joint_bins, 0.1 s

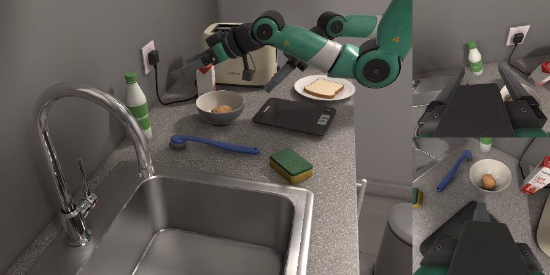R joints -28 -11 110 2 -53 -3, 345 -11 102, 64 37 -68, 50 -87 0, 0. L joints -4 11 102 0 -51 0, 535 159 222, 88 -7 -47, -8 -100 0, 80. Torso joints 559. Base. Camera 193 984 577, 28 -79 -54, -95 -30 -6

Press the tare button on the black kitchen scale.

126 117 134 130 127 124 0 128 128 128 128 128 128 255 128 128 128 128
